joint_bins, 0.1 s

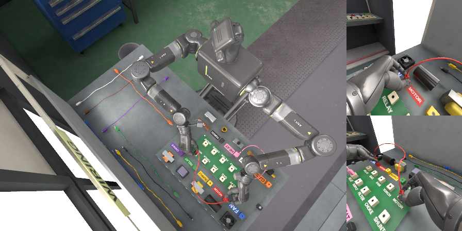R joints 99 13 -100 106 47 -41 104, 432 185 67, -21 56 -80, 91 40 4, 1, tips 17 35 124, 16 57 126, 7 45 63, -10 43 56, -22 42 51. L joints 69 94 -75 125 28 -60 137, 484 460 59, 60 -22 -77, -37 -93 -2, 1, tips 15 -36 124, 16 -58 126, 6 -45 63, -10 -43 56, -22 -41 51. Torso joints 192. Base. Camera 639 244 1169, -22 -25 -94, -72 69 -1

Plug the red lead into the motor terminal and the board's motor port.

131 128 125 125 138 137 116 1 126 128 128 128 128 128 128 128 128 128 128 128 128 128 128 128 125 129 129 127 118 134 1 128 128 128 128 128 128 128 128 128 128 128 128 128 128 128 128 128 128 128
